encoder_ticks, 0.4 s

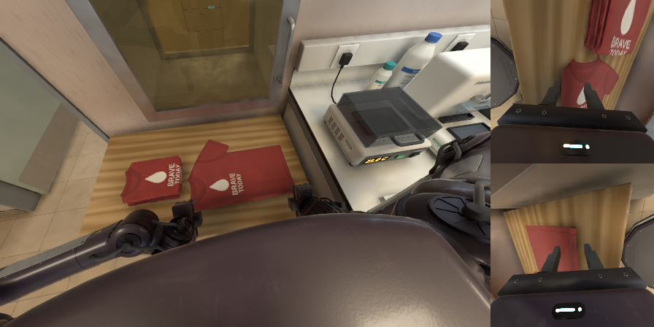R joints 59 70 -147 144 75 -62 -46, 280 -249 58, 56 -11 -82, -82 7 -57, 46. L joints 35 56 -81 142 -47 -80 37, 314 117 75, 57 -5 -82, 81 -7 58, 46. Torso joints 687. Base. Camera 119 -18 642, 50 -13 -86, -26 -97 0
2720,2843,379,3687,2898,1342,1519,46,2444,2691,1130,3660,1519,1143,2473,46,687,0,0,2048

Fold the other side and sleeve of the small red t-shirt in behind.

2725,2847,381,3689,2887,1339,1525,46,2409,2723,1135,3666,1707,1160,2291,46,686,0,0,2048
